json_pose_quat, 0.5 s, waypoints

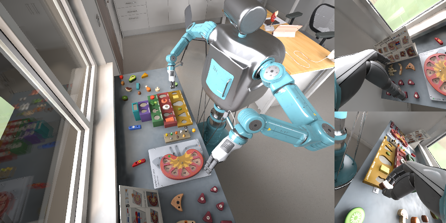R 257 -343 74, 0 0 -100, 52 86 0, 20, tips 16 28 124, 23 63 125, 6 61 125. L 458 406 374, 0 0 -100, -96 -26 0, 96, tips 15 12 123, 21 -106 124, 4 -106 125. Base. Camera 731 550 1032, -25 -56 -79, -89 46 -4
{"right": {"position": [0.257, -0.343, 0.074], "rotation": [0.001, -0.269, -0.963, 0.001], "gripper": 0.020, "thumb": [0.016, 0.028, 0.124], "index": [0.023, 0.063, 0.125], "middle": [0.006, 0.061, 0.125]}, "left": {"position": [0.458, 0.406, 0.374], "rotation": [0.001, 0.795, -0.607, 0.002], "gripper": 0.096, "thumb": [0.015, 0.012, 0.123], "index": [0.021, -0.106, 0.124], "middle": [0.004, -0.106, 0.125]}, "base": [0.000, 0.000, 0.000]}

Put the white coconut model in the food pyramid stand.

{"right": {"position": [0.264, -0.306, 0.050], "rotation": [0.003, -0.128, -0.992, -0.001], "gripper": 0.005, "thumb": [0.016, 0.036, 0.122], "index": [0.023, 0.059, 0.124], "middle": [0.006, 0.056, 0.123]}, "left": {"position": [0.459, 0.406, 0.374]}}
